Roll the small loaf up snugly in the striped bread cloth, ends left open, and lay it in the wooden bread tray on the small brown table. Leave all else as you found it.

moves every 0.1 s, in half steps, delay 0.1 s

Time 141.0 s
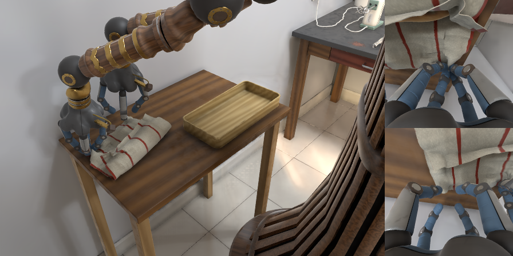C538 R436655476485598509404488476052t500465679i536500679m500536679r464500679e545548458 L415664439485598509527513405000t500512681i514499680m501493682r489501681e516546412

R470530498500488500500
R485538500500494500500 L504496499
R498540501
R504534499
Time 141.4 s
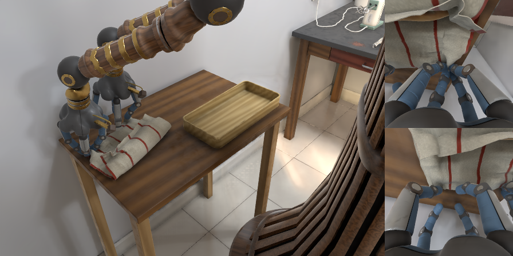C538 R432664475485599509405488472052t500465679i536500679m500536679r464500679e533540464 L414664439485598509527513405000t500512681i514499680m501493682r489501681e516546412

R504520501
R506508500
hold
Rt500499501
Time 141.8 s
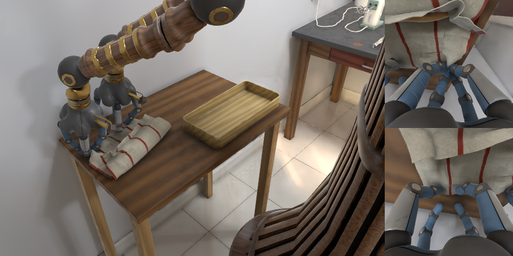C538 R432666475485599508405488472051t500466678i535500678m500536679r464500679e528536467 L415664439485598509527513405000t500512681i514499680m501493682r489501681e516546412

Rt500498501
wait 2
Rt500497501i502500501
hold
Rt500497502
L502496499
Rt500497502
hold
Rt500496502
Rt500504501i496500501m500495500r505500500
Rt500505500i495500500
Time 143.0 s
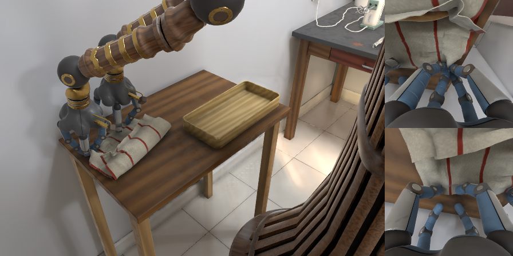C538 R432666475486599509405488472050t500466679i535500679m500535679r465500679e528536467 L415664439485598509527513405000t500512681i514499680m501493682r489501681e516546412

R510502497t500506500i495500500m500495500r506500500
R510502497t500505500i494500500m500495500r506500500
R510502497t500504500m500495500r506500500
R512502497t500504500i495500500m500495500r506500500
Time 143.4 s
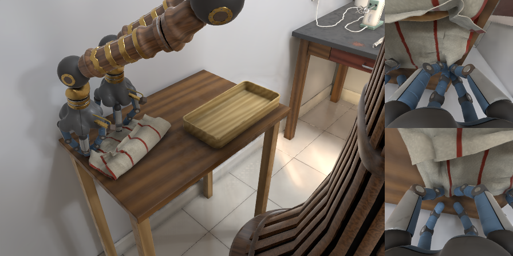C538 R432666475485599508405488472037t500473679i529501679m500529679r471500679e528536467 L414664439485598509527513405000t500512681i514499680m501493682r489501681e516546412

R512502497t500504500i495499500m500495500r506500500
R512500497t500504501i495499500m500495500r506500500
R512500497t500503501m500494500r506500500
R512502497t500504500i495499500m500494499r506500499
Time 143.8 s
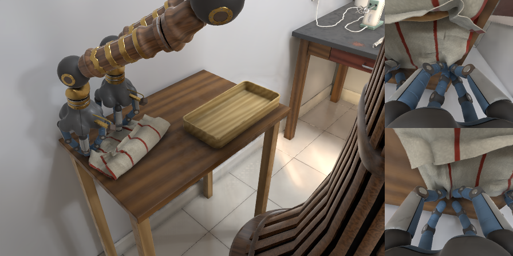C538 R433666474485599508405488472023t500480678i522501679m500523679r479500680e530538465 L414664439485598509527513405000t500512681i514499680m501493682r489501681e516546412

R511502495t500504500i496499500m500494499r507500499
R511500495t500504501i496499501m500495500r506500500
R509500495t500503501i496499501m500496500r505500500
R509500495t500504501i496499501m500495501r506500500
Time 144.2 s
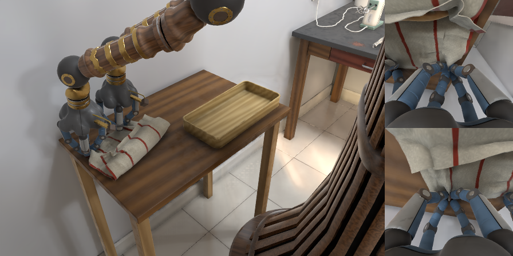C538 R433666473485598508405488472012t500485678i517501679m500517679r485500679e531539464 L414664439485598509527513405000t500512681i514499680m501493682r489501681e516546412

R512502497t500504500i495500500m500495500r506500499
R512502497t500505500i495500500m500494499r506500499
R512500497t500505500i494499500m500493499r508499501
R511500495t500506500i500499500m500493499r508499501 L502498501
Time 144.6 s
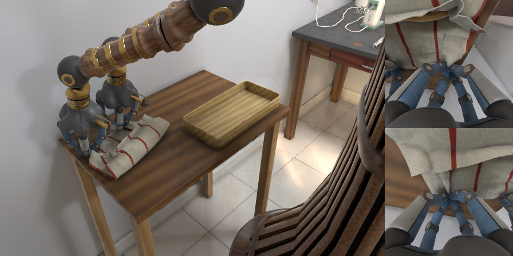C538 R434666472485598509405488472005t500489680i513502680m500513680r488501681e533540463 L415664439485598509527513405000t500512681i514499680m501493682r489501681e516546412

Ri500498499m500491500r510499498
R510502497t500502498m499489499
R510496497t500505498i495497498 L506494498
R512484497t500508496i490497496m500489492r514499494 L511486495
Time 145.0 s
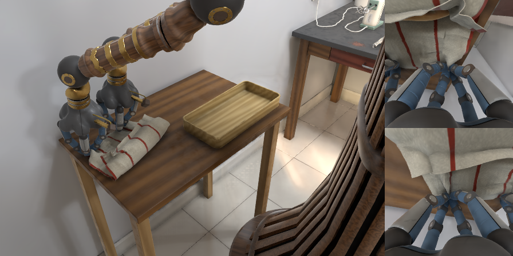C538 R434666471485598508405488472000t500490681i515502680m501510684r489500684e535541462 L415664439485599509527513405000t500512681i514499680m501493682r489501681e516546412

R515470495i489498495r515500493 L515476494
R521462492t500509495e537520477 L521470492
R522464491m498490493 L522470489
R520470490 L517476493
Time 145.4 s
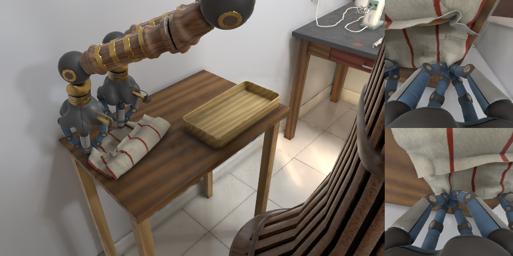C538 R437660470485598508405488472000t500491681i514502681m502510681r490501684e544547457 L417659437485598509527513405000t500512681i514499680m501493682r489501681e524549412

R515480494 L511486495
R508490498500498500500
Rt500508496i491498495m499490495r513499494
R502500501500500500500i491498496m499491495r512499494
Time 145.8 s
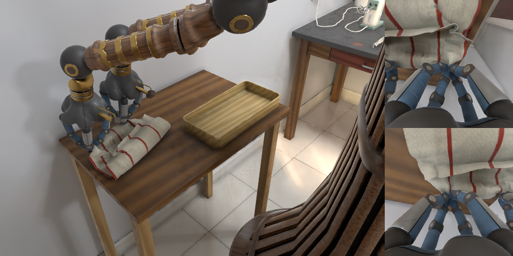C538 R439656469484598508405488471000t500491681i514502680m501510681r490501684e548549456 L419657436485598509527513405000t500512681i514499680m501493682r489501681e526550412

hold
hold
hold
hold
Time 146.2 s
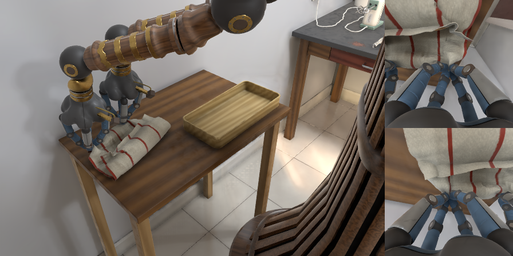C538 R439657469485598508405488471000t500491681i514502681m501510681r490501684e548549456 L419657436485598509527513405000t500512681i514499680m501493682r489501681e526550412

R512486497 L513488494
R523474493 L523476487
R535466490 L536466479
R540462486 L543462477
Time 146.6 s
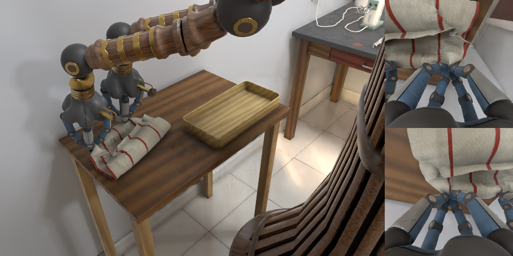C538 R442653468485598508405488471000t500491681i514502681m501510681r490501684e555553455 L422653434485598509527513405000t500512681i514499680m501493682r489501681e533554409

R544464481 L547466476e548522478
R546472478r513499494 L548474473500500500500m499509496
R548482478500500500500i490498495m499490495 L550482473i492501496m499510495r510499495
R549490475t500509496r514499494 L552490472500500500500t500492496i491501496r511499495
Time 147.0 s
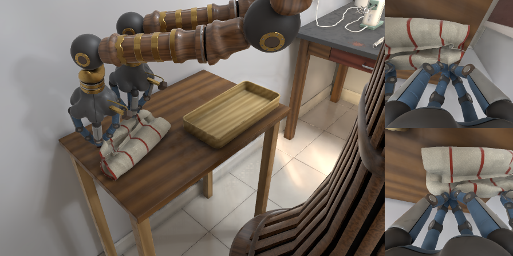C538 R453645463484598509405487471000t500491681i514502681m501510681r490501684e568559456 L433646428484598509527513405000t500512681i514499680m501493682r489501681e546560400

R549498475500500500500m499489494 L552498472
R547504476501500502500 L552504472502500499500e531522422
R544508479t500509495i489497494r514498493 L546510474502500499500i491501495e523518414
R538510480500500500500i489497495m498489495r514498494 L541512475m499511495
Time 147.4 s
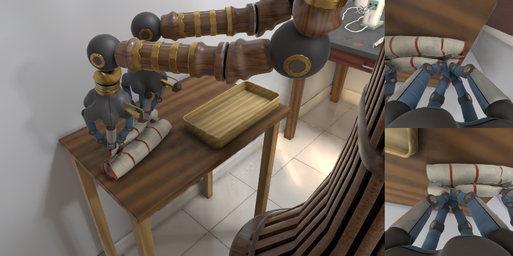C538 R463646458483598509405486471000t500491681i514503681m502510681r491502683e578563460 L444646423483598509527514405000t500512681i514499680m501493682r490502681e553566380

R533514484t500508496i490497495r513498494 L536514479500500500500
R529516485500500500500m498490496r512498495 L532516480t500491496
R526516488501500502500 L530518483502500499500r511499494
R524516489m498490495 L528516483
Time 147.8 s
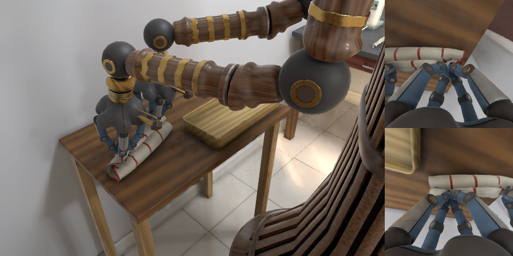C538 R469649454482598510405486471000t500491681i514502681m502510682r490501684e584565463 L450649419482598509527513405000t500511681i514498680m501493683r490501681e550566356

R522514491 L525516486502500499500
R519512492 L522516489
R513508496 L515510494i492502496m499511495r510499495
Lt500493496m499510495
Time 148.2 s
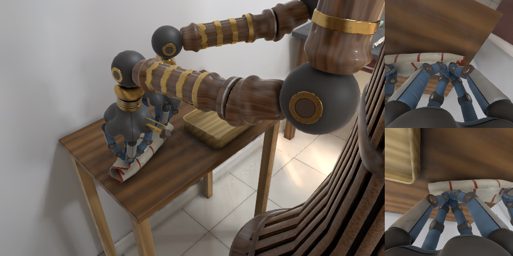C538 R473652452482598510405485471000t500491682i514502681m502510682r490501684e586565465 L454652417482598510527514405000t500511681i514498680m501492683r490501681e549565348

L504500499
hold
hold
hold
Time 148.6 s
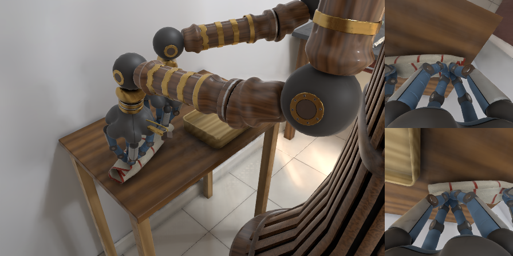C538 R473653452482598510405485471000t500491682i514502681m502510682r490501684e586565465 L454653416482598510527515405000t500512681i514499680m501493682r490501681e549565347

hold
R503500503
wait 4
Le510502514
Le514504521
Le515504523
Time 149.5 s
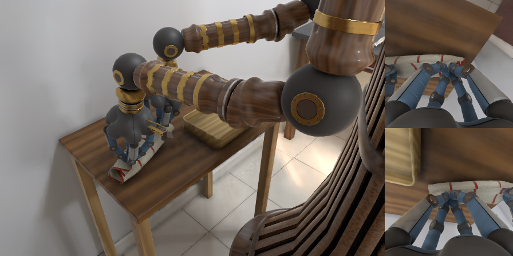C538 R473653452482598510405485471000t500491682i514502681m502510682r490501684e586565465 L454653416482598510527515405000t500512681i514499680m501493682r490501681e550566349

Le513504523
Le513504521
Le512504519
Le510502518
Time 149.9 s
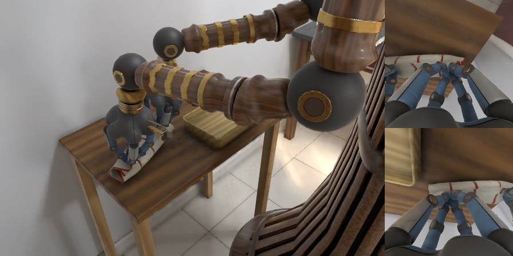C538 R473653452482598510405485471000t500491682i514502681m502510682r490501684e586565465 L454653416482598510527515405000t500512681i514499680m501493682r490501681e553567352

Ri490498495r513499494 Lr510499495e510502518
R505498503t500500498i498498497m498499498r504499498 Lt500497497i497501497m499504498r504499496
Rt500477502i522498501m498527504r478499503 L503498497t500512500i510501499m499487501r488499499e506500507
R505498503t500453499i539498500m498546499r454499498 L507498496t500522499i524501500m499473500r476499500e506500507
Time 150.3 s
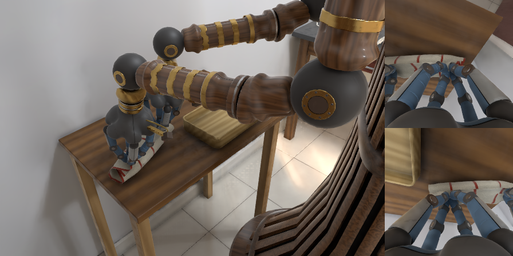C538 R473653453482598510405485471002t500489681i516502681m502511681r490501684e587565465 L454653416482598510527515405000t500513681i515499680m501493682r488501681e554567354

R508498500499500498500t500457499i541499499m499549500r452500497 L509498495499500498500t500525499i523500500m499468497r472499501e502500508
R513500496499500496500t500471496i530500497m500532495r467500495 L510498493497500497500r480499499e499500502
R519500494497500497500i516500498r482500495 L516500491497500497500t500508499m500486497
R522502491497500497500r492500497 L521502487499500496500m500494499
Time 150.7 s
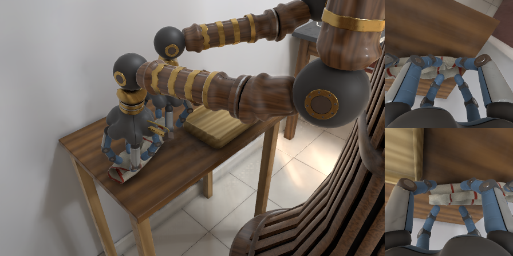C538 R475653452484598509405487471098t500441680i557500679m500559680r445500681e588565466 L456653415484598509527513405055t500538679i538500679m500464680r462500680e555567353

R526502490497500497500 L525502484499500496500
R530506489499500496500i501500500 L527504484497500497500m500499500
R530508489498500494500 L527508486496500495500
R528510488496500495500 L527510486
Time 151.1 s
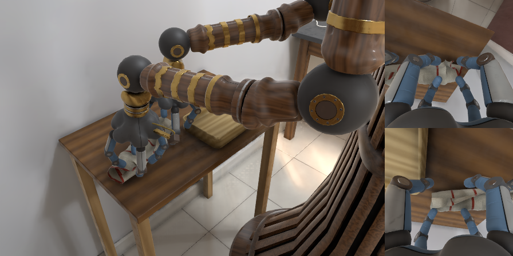C538 R482654449487599507405490472104t500439679i562500679m500562679r439500679e590566468 L462654410487599507528510404060t500540679i539500679m500460679r460500679e556566348

R528510490497500497500 L525510486499500496500
R527506492497500497500 L523506485498500494500
R523500493497500497500 L521500487
R515490495499500496500 L512490492499500498500
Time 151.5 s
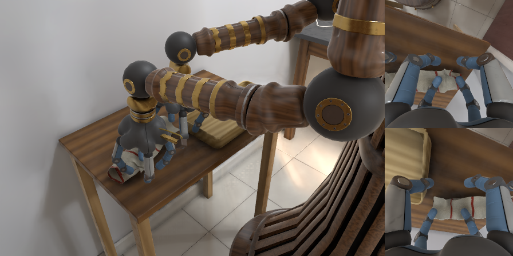C538 R486656447489599506404491472104t500439679i562500679m500562679r439500679e593566471 L466656408490599506528508404060t500540679i539500679m500460679r460500679e557565343

R508480500 L504482493
R504472499 L502476491
R504468499 L499472490
R502466499 L497466490
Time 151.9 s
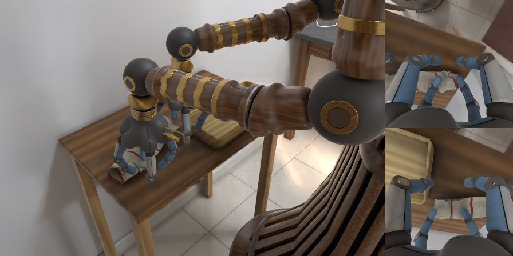C538 R488650446491599505404493472104t500439679i562500679m500562679r439500679e594567471 L467651405491599506528508404060t500540679i539500679m500460679r460500679e557565341

R496466499 L495466489498502499500
R484474494498500499500 L488466487498504499500
R474484491497500497500 L478466488499504498500
R467492489499500496500 L465470487497506497500
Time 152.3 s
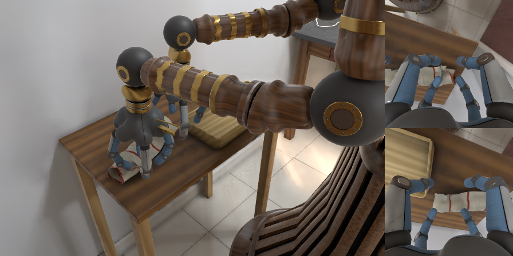C538 R485645445492600504404493472104t500439679i562500679m500562679r439500679e591566468 L464643402492600505526507404060t500540679i539500679m500460679r460500679e557565342

R465496487499500496500e459490454 L456474486497510497500
R464498490 L454476486497510497500
R465498487499502498500 L454474486497510497500
R466496489499502496500 L454474486495510497500
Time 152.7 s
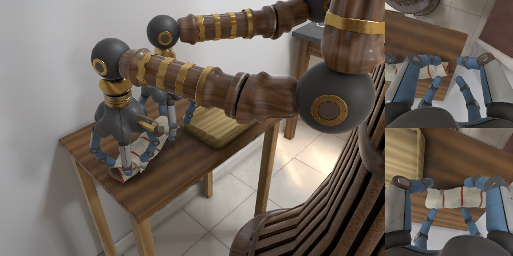C538 R476645442495600503404496472104t500439679i562500679m500562679r439500679e582564459 L453638399496600504519505402060t500540679i539500679m500460679r460500679e554567357

R466496489497500497500 L456476486495510497500
R466498489498500499500 L456476486495510497500e474490618
R465498487499500498500 L456476486495508497500e464484613
R463498488499500498500 L459476487496508499500e460480591
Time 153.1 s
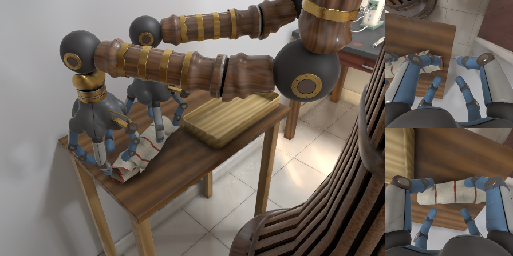C538 R468645440498600501404498473104t500439679i562500679m500562679r439500679e572560452 L443633395499600503511503401060t500540679i539500679m500460679r460500679e548565381

R464498490498502499500 L463478488496508499500
R470496490498502499500 L472482491496506499500
R477496492499500498500 L481486493496504501500
R488496495 L491492497
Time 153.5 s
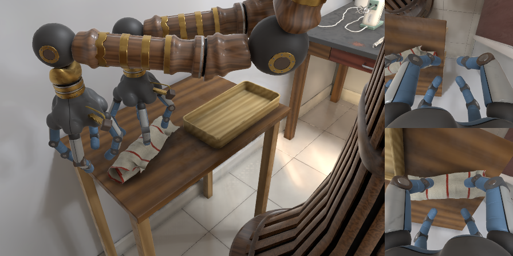C538 R461645437500600500404500473104t500439679i562500679m500562679r439500679e563555448 L437630393501600501507501400060t500540679i539500679m500460679r460500679e541562391

L498496499498500501500
R502498501
hold
hold
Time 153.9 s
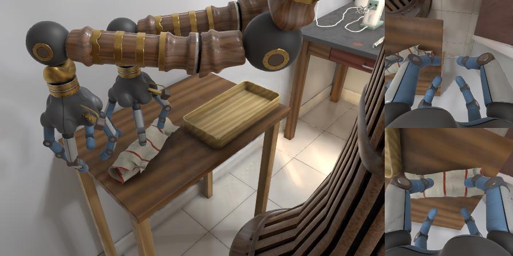C538 R459644437500600500404500473104t500439679i562500679m500562679r439500679e562554448 L435629392500600500506500400060t500540679i539500679m500460679r460500679e540562392

hold
L502496501
Re497504497 Le497504505
Re499514496 Le496514507
Re499524498 Le494520508
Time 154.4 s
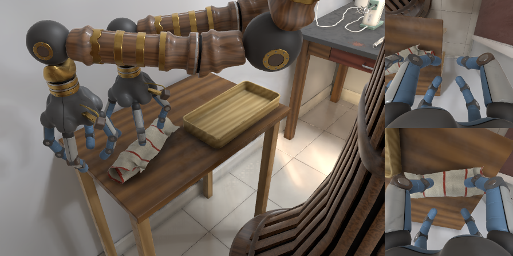C538 R459644437500600500404500473104t500439679i562500679m500562679r439500679e562556448 L435629393500600500506500400060t500540679i539500679m500460679r460500679e540563392

Re499528498 Le495526510
Re499532498 Le493530512
Re498534499 Le491530513
Re497532497 Le491530511
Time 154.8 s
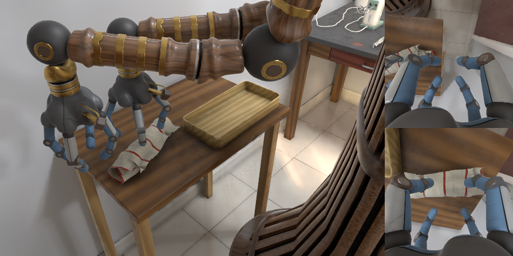C538 R459644437500600500404500473104t500439679i562500679m500562679r439500679e563564448 L435629393500600500506500400060t500540679i539500679m500460679r460500679e539570393

Re496528495 Le491526511
R504498501e495524497 Le493522511
R502500501e495516497 L504500501
L502500501
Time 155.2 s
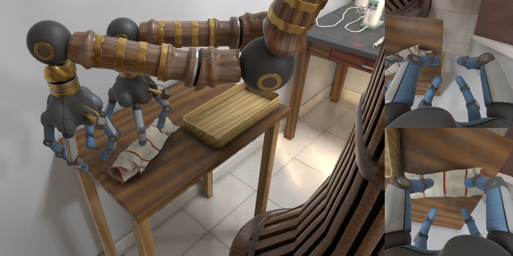C538 R460645437500600500404500473104t500439679i562500679m500562679r439500679e564570447 L436629392500600500506500400060t500540679i539500679m500460679r460500679e539576394

hold
R502498501
hold
hold
